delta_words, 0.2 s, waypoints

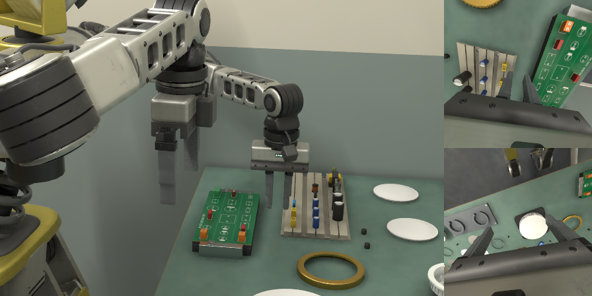R -49 341 850, 0 100 0, 20 0 98, 110. L 122 551 1251, 0 100 0, -99 0 12, 22. Base. Camera 1411, 1 33 94, 100 -2 0

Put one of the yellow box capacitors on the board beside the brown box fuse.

R right 0 L right 28 down 4 away 27 tipaway 0 B500500500
